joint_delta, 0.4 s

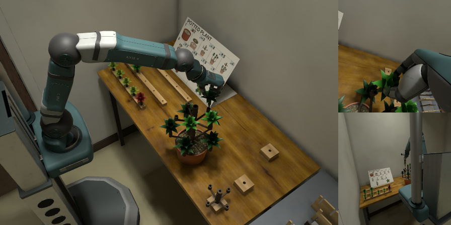R joints 19 14 97 31 6, 618 -170 1110, 5 5 -100, 92 -40 3, 12, tips 15 27 124, 15 63 125, 7 45 61. Torso joints 598. Base. Camera 104 -806 1976, 29 56 -77, 88 -47 0

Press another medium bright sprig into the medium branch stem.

R497508499499496488t502519494i503481493m500500500 B500500500
